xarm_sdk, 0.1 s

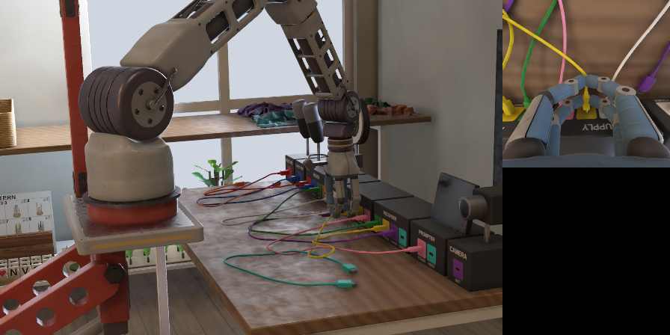R 799 303 39, 2 0 -100, 2 100 0, 0, tips 19 -5 144, 18 5 144, -18 10 145, -18 -11 145. Base. Camera 70 -1402 527, 28 94 -20, 96 -29 -3
arm.set_servo_cartesian([798.9, 303.1, 38.8, 179.9, 1.3, 178.6])
arm.set_gripper_position(0)
arm.move_thumb(18.7, -5.3, 144.0)
arm.move_index(18.4, 4.7, 143.6)
arm.move_middle(-18.4, 10.0, 145.4)
arm.move_ring(-18.4, -10.6, 145.4)
base.move(0.0, 0.0, 0.0)

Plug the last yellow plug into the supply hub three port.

arm.set_servo_cartesian([808.0, 303.3, 38.8, 179.7, 1.5, 178.6])
arm.set_gripper_position(3)
arm.move_thumb(18.6, 26.3, 120.3)
arm.move_index(18.4, -37.1, 106.9)
arm.move_middle(-18.4, -38.0, 104.9)
arm.move_ring(-18.4, 37.3, 104.6)
